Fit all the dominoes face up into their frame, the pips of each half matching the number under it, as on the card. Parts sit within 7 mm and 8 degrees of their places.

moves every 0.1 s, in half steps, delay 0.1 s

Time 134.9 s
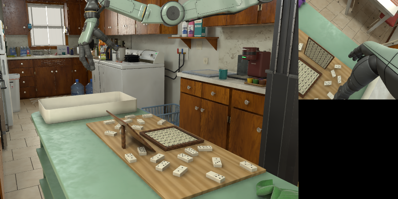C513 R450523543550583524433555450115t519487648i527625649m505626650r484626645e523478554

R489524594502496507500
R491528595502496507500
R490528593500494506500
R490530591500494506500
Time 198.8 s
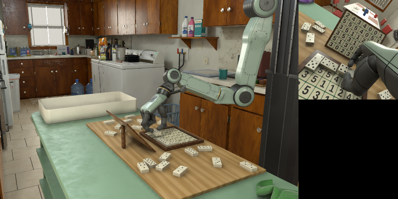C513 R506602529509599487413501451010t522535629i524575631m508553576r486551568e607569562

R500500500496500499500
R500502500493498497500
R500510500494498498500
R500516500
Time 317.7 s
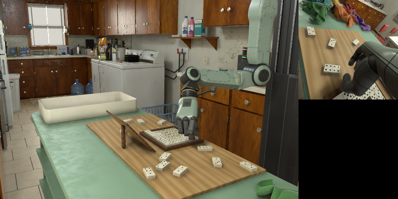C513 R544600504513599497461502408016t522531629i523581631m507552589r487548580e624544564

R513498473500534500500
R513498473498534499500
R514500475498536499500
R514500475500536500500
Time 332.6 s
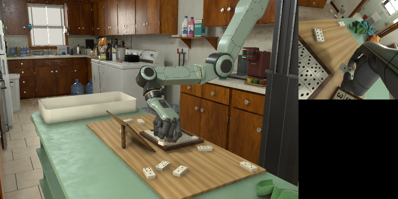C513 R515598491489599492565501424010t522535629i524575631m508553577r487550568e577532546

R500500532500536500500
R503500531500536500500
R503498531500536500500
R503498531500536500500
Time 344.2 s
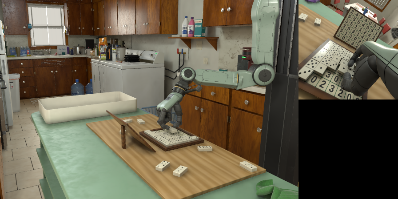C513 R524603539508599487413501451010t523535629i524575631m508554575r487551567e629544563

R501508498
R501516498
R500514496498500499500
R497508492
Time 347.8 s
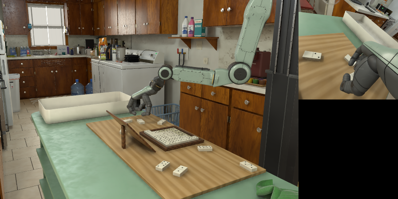C513 R485600582493599485413501549016t522531629i523581631m508553590r487548579e604543566

R464506544503530499500
R468508537503526499500
R473508530503522499500
R481506522502516501500
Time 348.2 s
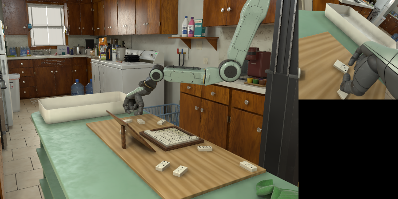C513 R477601592491599487426501567016t522531629i523581631m508553590r487548579e593540568

R487506516502512501500
hold
R497500501
hold
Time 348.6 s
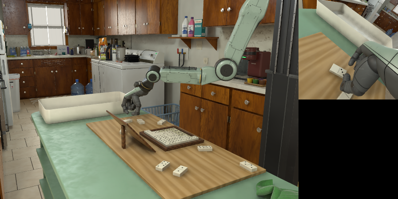C513 R474603595490599489431501572016t522531629i523581631m508553590r487548579e589539569

hold
R487516489
R478530479
R481532482
R489526489
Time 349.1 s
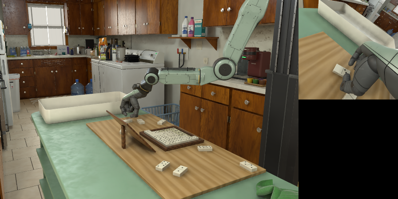C513 R472606592490599489431501572016t522531629i523581631m508553590r487548579e586538568

R495512496
hold
hold
Rt500502500i501498500
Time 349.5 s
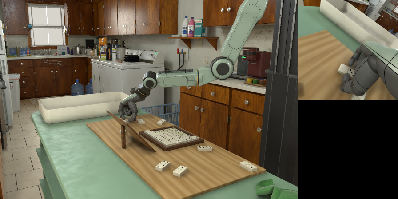C513 R470609591490599489431501572016t522531629i523581631m508553590r487548579e584537568

Rt500505500i501494500
hold
Ri500494500
Rt500500499i500497500
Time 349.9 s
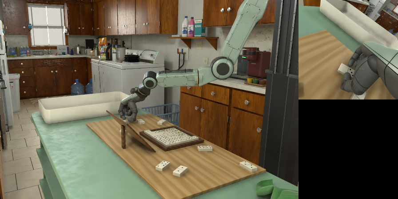C513 R470609591490599489431501572010t523535629i524576631m508553590r487548579e584537568

Ri500497498m500500499
Rt500502498i501496497m500499496r500500497
Rt500503498r500500496
R500498500t500505498i501495498m500500496
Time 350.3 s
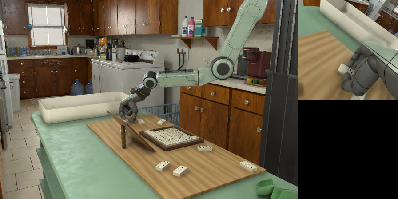C513 R470609591490599489431501572010t522534629i524575631m508553588r487549579e584537568

R500486500m500500496r500500497
R503470499500502500500i501494498m500500496r500500497
R514458492500508500500m500500496r500500497
R528456483500516500500t500504498m500500496r500501497
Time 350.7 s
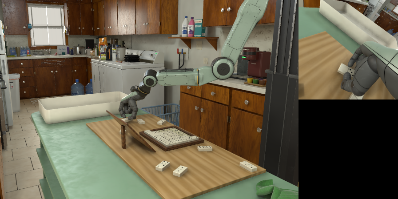C513 R470606591489599489431501573009t523535629i524575631m508552583r487549574e585538568

R542464474500524500500m500500496r500501497
R555476468501530498500
R561488464501534498500m500501497r500501497
R562496462500536500500
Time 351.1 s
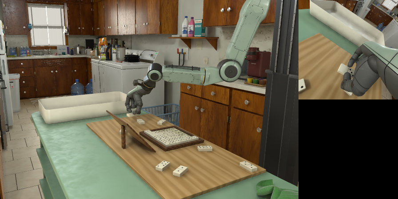C513 R479598586488599491445500584009t523535629i524575631m508552578r487550571e593540565

R562500462498536499500
R562502462499536497500m500501499r499502499
R562504462499534497500
R562506462501534498500
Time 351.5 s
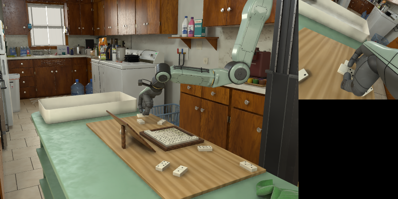C513 R493597578485599495470501595010t523535629i524575631m508554576r487551568e600542561

R557514464501532498500
R551522468499530497500
R539534477499524497500
R525542484499516497500
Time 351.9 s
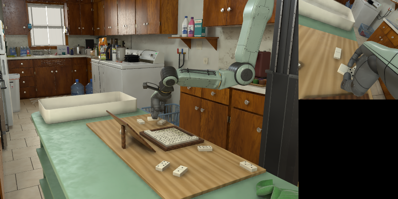C513 R506600570484599499494500600010t523535629i524575631m508554576r486552568e605543560

R513540490
R503532497
R500518500500500500500
Rt500503498i500496498
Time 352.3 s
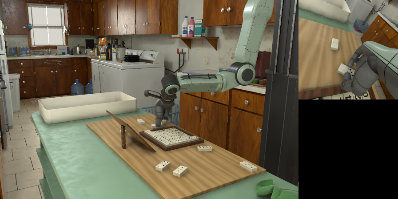C513 R509609568485599499502501600010t523535629i524575631m508554576r486552568e604543559

R500496500t500501499i500498499
R500494500t500499500i500501500
R500486500
R502482501t500498500i500501500
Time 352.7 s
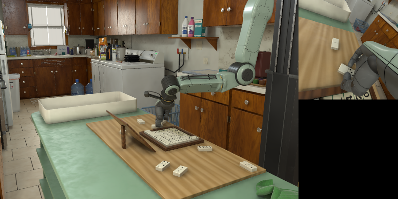C513 R509609568485599500502501600011t523535629i524575631m508554576r486552568e604543559

R502488501t500497500i500505500m500499505r500498504
R500496500t500497500i499505500m500499507r500499506
Ri499504499m500500507r500499506
Rm500500507r501499506
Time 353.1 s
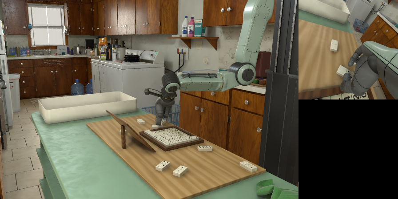C513 R510606568485599500502501600015t522532629i523579631m508553580r486551571e605543559

R500498500m500500506r501498505
R500494500500496500500t500501500m500499505r501498505
R500488500500490500500r500499503
R499488502500484500500m500500502
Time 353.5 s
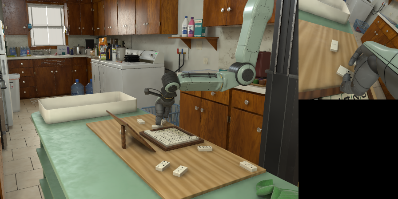C513 R509605568485599499500501600017t522531629i523581630m508553588r487549578e605543559

R499492502500476500500
R497494501500470500500
R497494501500466500500
R497494501499464502500
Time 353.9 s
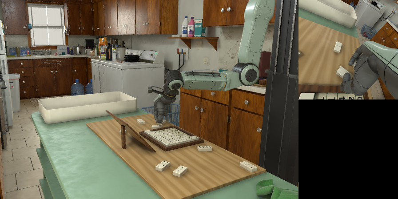C513 R509603568486599497483501599016t522532629i523581630m508553590r487548580e610544561

R497496503499464502500
R497496503499464502500
R497498501500462500500
R496498500500462500500
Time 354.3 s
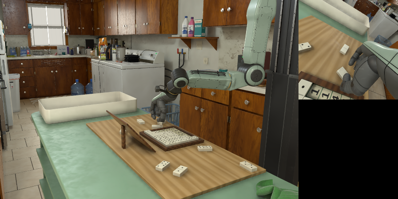C513 R508602569487599492456501590016t522532629i523581630m508553590r487549580e618544563

R496498500499464502500
R497498501499464502500
R497498501500464500500
R496498500500464500500
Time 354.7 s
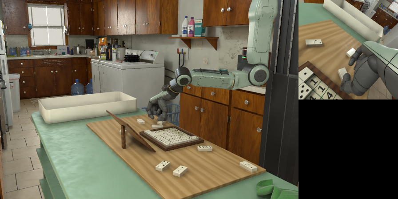C513 R508602569490599489432501573016t522532629i523581630m508553590r487549580e623544564

R496500500499462502500
R497500501499462502500
R497500501500464500500
R496500500500464500500
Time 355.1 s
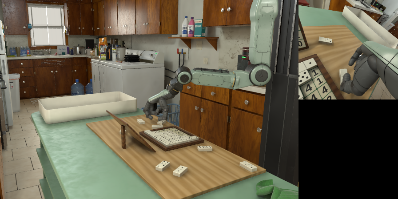C513 R507602569493599486414501551016t522532629i523581630m508553590r487549580e625544563

R496500500499462502500
R497500501500462500500
R496500500500464500500
R496500500500464500500
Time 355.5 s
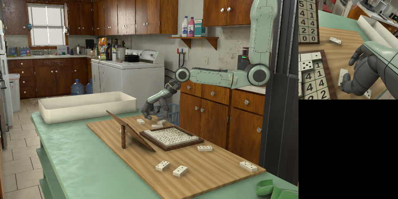C513 R506602569497599485403501524016t522532629i523581630m508553590r487549580e623544563

R496500500500462500500
R496498500500462500500
R496500500500464500500
R496500499500464500500
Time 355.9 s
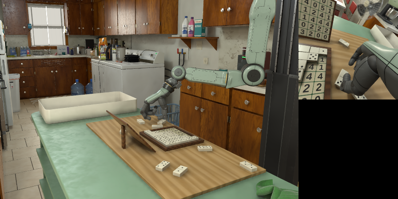C513 R505602569501599485400501495016t522532629i523581630m508553590r487549580e618544564

R496500499500462500500
R497500501498462499500
R496500500498464499500
R496500499500464500500
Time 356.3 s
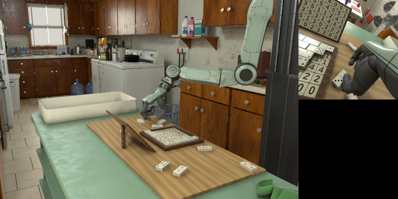C513 R505602568505599486406500467016t522532629i523581630m508553590r487549580e611544567

R496500499500462500500
R496500499501462498500
R496500499501464498500
R496500499500464500500
